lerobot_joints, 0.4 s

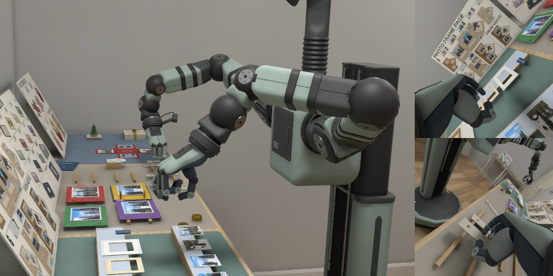R joints 142 63 22 91 60 -58 -154, 385 -378 36, -11 0 -99, -3 100 0, 8, tips 14 24 91, 15 51 92, 5 37 56, -8 35 50. L joints 154 68 43 120 66 2 -42, 469 330 134, 1 -1 -100, -100 0 -1, 9, tips 15 -24 91, 15 -55 92, 5 -37 62, -8 -34 55. Torso joints 606. Base. Camera 648 1364 469, -22 -96 -19, -97 22 3
{"right_j1.pos": 142.0, "right_j2.pos": 62.5, "right_j3.pos": 22.2, "right_j4.pos": 90.9, "right_j5.pos": 60.1, "right_j6.pos": -57.6, "right_j7.pos": -154.2, "right_grip.pos": 10, "right_thumb_x.pos": 14.1, "right_thumb_y.pos": 23.9, "right_thumb_z.pos": 91.1, "right_index_x.pos": 14.9, "right_index_y.pos": 51.3, "right_index_z.pos": 91.9, "right_middle_x.pos": 5.4, "right_middle_y.pos": 37.3, "right_middle_z.pos": 56.0, "right_ring_x.pos": -8.2, "right_ring_y.pos": 34.9, "right_ring_z.pos": 49.8, "left_j1.pos": 154.3, "left_j2.pos": 67.5, "left_j3.pos": 42.8, "left_j4.pos": 119.7, "left_j5.pos": 65.6, "left_j6.pos": 1.8, "left_j7.pos": -42.3, "left_grip.pos": 11, "left_thumb_x.pos": 14.6, "left_thumb_y.pos": -24.4, "left_thumb_z.pos": 90.5, "left_index_x.pos": 14.8, "left_index_y.pos": -54.7, "left_index_z.pos": 91.9, "left_middle_x.pos": 5.4, "left_middle_y.pos": -37.0, "left_middle_z.pos": 62.0, "left_ring_x.pos": -8.3, "left_ring_y.pos": -33.6, "left_ring_z.pos": 55.1, "t1.pos": 605.5, "forward.pos": 0.0, "left.pos": 0.0, "turn_left.pos": 0.0}

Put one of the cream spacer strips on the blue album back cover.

{"right_j1.pos": 141.1, "right_j2.pos": 62.1, "right_j3.pos": 26.2, "right_j4.pos": 91.0, "right_j5.pos": 62.5, "right_j6.pos": -57.4, "right_j7.pos": -153.0, "right_grip.pos": 0, "right_thumb_x.pos": 14.3, "right_thumb_y.pos": 26.9, "right_thumb_z.pos": 89.6, "right_index_x.pos": 15.3, "right_index_y.pos": 47.7, "right_index_z.pos": 90.5, "right_middle_x.pos": 5.4, "right_middle_y.pos": 37.4, "right_middle_z.pos": 55.9, "right_ring_x.pos": -8.2, "right_ring_y.pos": 34.9, "right_ring_z.pos": 49.7, "left_j1.pos": 154.2, "left_j2.pos": 67.6, "left_j3.pos": 42.8, "left_j4.pos": 119.7, "left_j5.pos": 65.5, "left_j6.pos": 1.9, "left_j7.pos": -42.3, "left_grip.pos": 11, "left_thumb_x.pos": 14.7, "left_thumb_y.pos": -24.0, "left_thumb_z.pos": 90.4, "left_index_x.pos": 14.8, "left_index_y.pos": -54.7, "left_index_z.pos": 91.8, "left_middle_x.pos": 5.4, "left_middle_y.pos": -37.0, "left_middle_z.pos": 62.2, "left_ring_x.pos": -8.3, "left_ring_y.pos": -33.6, "left_ring_z.pos": 54.6, "t1.pos": 606.2, "forward.pos": 0.0, "left.pos": -0.1, "turn_left.pos": 0.0}
